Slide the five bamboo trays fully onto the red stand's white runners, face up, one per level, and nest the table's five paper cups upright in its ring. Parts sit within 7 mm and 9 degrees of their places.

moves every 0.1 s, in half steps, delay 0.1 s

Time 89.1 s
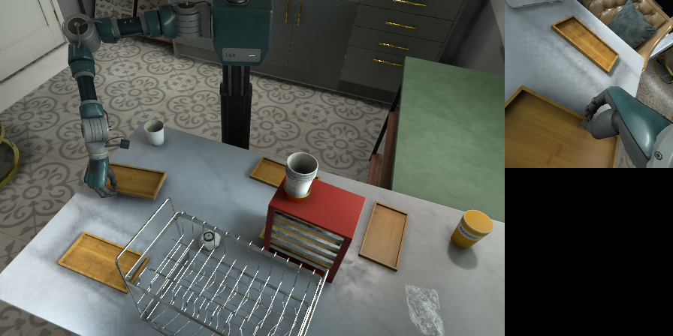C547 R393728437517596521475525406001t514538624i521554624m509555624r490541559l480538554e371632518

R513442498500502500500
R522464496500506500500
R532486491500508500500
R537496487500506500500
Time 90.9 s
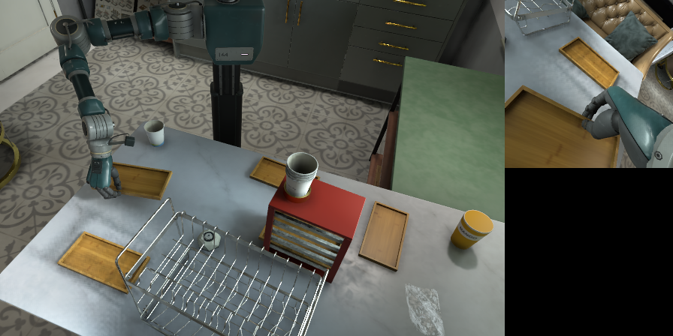C547 R401719425516596521480525405001t514538624i521554624m509555624r490541559l480538554e364630507

B499454560
B499455559
B498459555
B498464548
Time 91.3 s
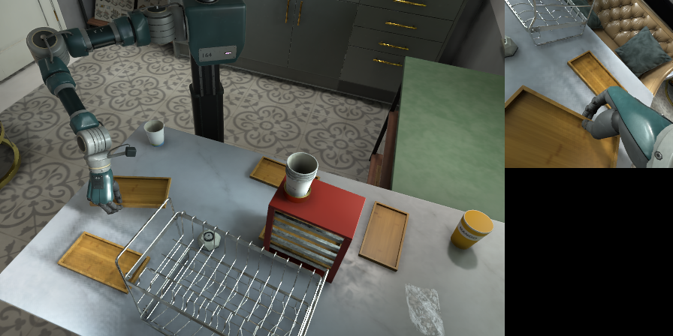C547 R406719412513596524496525403001t514538624i521554624m509555624r490541559l480538554e356630486

B499471538
B499479527
B500489515
R503498503
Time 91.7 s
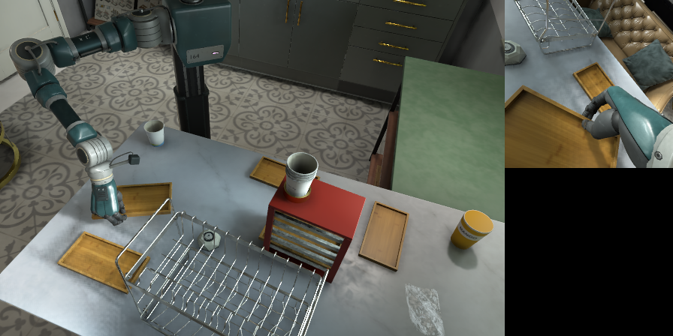C547 R411718403510596525507525403001t514538624i521554624m509555624r490541559l480538554e353630471

hold
hold
hold
hold
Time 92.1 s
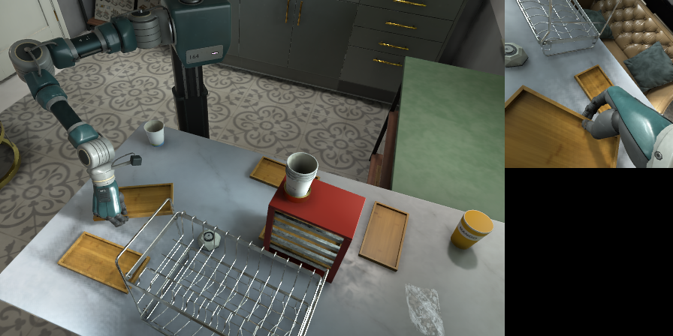C547 R413718403509596525508524403001t514538624i521554624m509555624r490541559l480538554e353630470

R517496504500502500500
R540492506500506500500
R569488509500510500500
R586488511500516500500
